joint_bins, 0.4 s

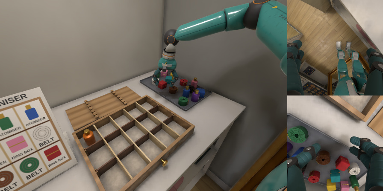R joints 76 110 -90 92 108 -67 2, 341 -602 960, 6 -1 -100, 99 -11 6, 60, tips 0 -39 145, 12 38 146, -12 38 147. L joints 100 64 -78 98 -75 90 -35, 466 201 1059, 1 0 -100, 0 -100 0, 126, tips 0 75 145, 12 -74 147, -12 -74 147. Torso joints 488. Base. Camera 339 27 1323, 15 -80 -58, -98 -17 -2

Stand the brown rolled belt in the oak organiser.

113 140 117 91 160 137 34 122 128 128 128 128 128 128 128 128 128 128 128 128 128 128 128 128 255 128 128 128 128 128 128 128 128 128 128 128 128 128
